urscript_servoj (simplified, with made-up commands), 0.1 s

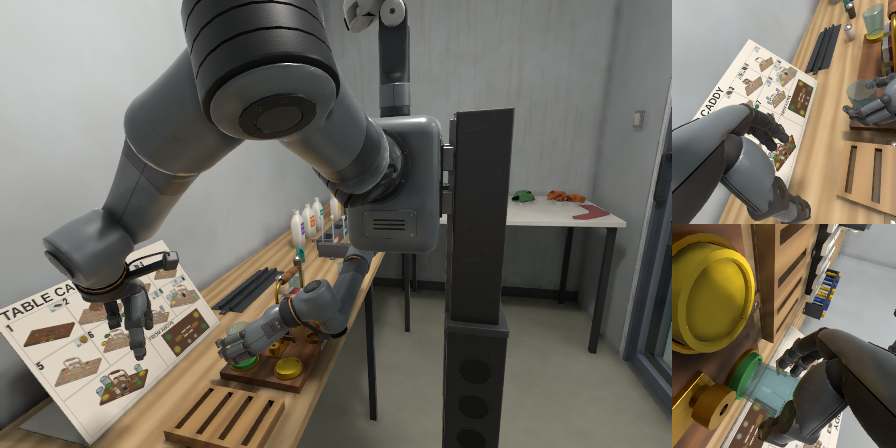R joints 20 12 -87 92 -48 -65 10, 396 143 79, 86 -27 -42, 26 96 -10, 66, tips 17 5 124, 27 88 125, 6 88 125, -16 88 122. L joints 49 117 -68 131 122 -30 -35, 439 348 229, 0 0 -100, -71 71 0, 72, tips 17 -2 123, 28 -90 125, 6 -91 124, -13 -40 66. Torso joints 738. Base. Camera -45 722 545, 30 -91 -27, -95 -29 -6
right: servoj([0.3493, 0.2018, -1.5171, 1.6121, -0.8400, -1.1391, 0.1753])
right: rq_move(79)
right: set_thumb([0.017, 0.005, 0.124])
right: set_index([0.027, 0.088, 0.125])
right: set_middle([0.006, 0.088, 0.125])
right: set_ring([-0.016, 0.088, 0.122])
left: servoj([0.8503, 2.0443, -1.1828, 2.2793, 2.1207, -0.5159, -0.6043])
left: rq_move(64)
left: set_thumb([0.017, -0.002, 0.123])
left: set_index([0.028, -0.090, 0.125])
left: set_middle([0.006, -0.091, 0.124])
left: set_ring([-0.013, -0.040, 0.066])
set_torso([0.738])
set_base([0.000, 0.000, 0.0000])

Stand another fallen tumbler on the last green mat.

right: rq_move(68)
right: set_thumb([0.017, 0.004, 0.124])
right: set_index([0.028, 0.090, 0.125])
right: set_middle([0.006, 0.090, 0.125])
right: set_ring([-0.016, 0.091, 0.121])
left: rq_move(62)
left: set_index([0.028, -0.091, 0.125])
left: set_middle([0.006, -0.092, 0.124])
left: set_ring([-0.013, -0.040, 0.067])
